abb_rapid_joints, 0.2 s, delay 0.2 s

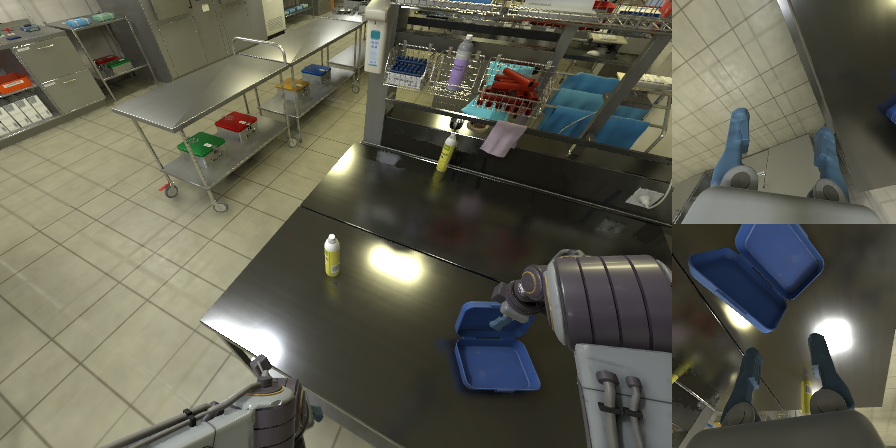R joints 127 12 -49 100 -34 -20 -60, 350 -478 308, 11 -8 -99, -60 79 -13, 52. L joints 129 -1 55 112 44 -25 20, 311 23 334, 0 0 -100, 0 -100 0, 72. Torso joints 681. Base. Camera 234 -27 912, 62 -23 -75, -35 -94 0
T_ROB_R: MoveAbsJ [126.8,12.3,-48.6,99.6,-33.7,-20.5,-60.5], vmax, fine, tool0;
T_ROB_R: g_MoveTo 52.0;
T_ROB_L: MoveAbsJ [129.3,-0.7,55.3,111.9,44.2,-24.9,20.5], vmax, fine, tool0;
T_ROB_L: g_MoveTo 72.0;
Set_torso [680.6];
Set_base [0.0,0.0,0.0];

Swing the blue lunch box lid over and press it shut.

T_ROB_R: MoveAbsJ [112.4,27.3,-46.9,75.4,-38.5,-18.9,-76.8], vmax, fine, tool0;
T_ROB_L: MoveAbsJ [129.3,-0.7,55.3,111.8,44.2,-25.0,20.5], vmax, fine, tool0;
